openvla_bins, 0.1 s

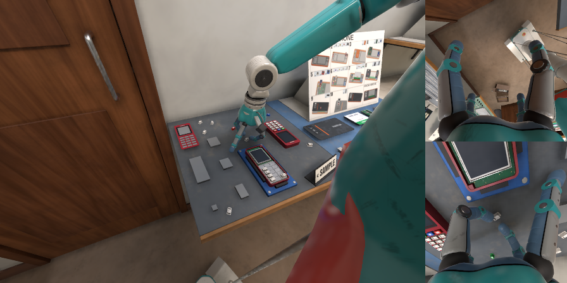R 119 -15 530, 0 73 68, -75 -45 48, 16, tips 0 -14 111, 93 0 112, 0 15 111, -94 0 111. L -407 -55 7, 0 73 68, 71 -48 52, 126, tips 0 73 123, 73 0 123, 0 -73 123, -73 0 123. Base. Head -45 43. Camera 1164, 0 -73 -68

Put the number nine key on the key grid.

128 129 129 128 128 128 28 128 128 128 128 128 128 128 128 128 128 128 128 128 128 128 128 128 128 255 128 128 128 128 128 128 128 128 128 128 128 128 128 128 128 128 128
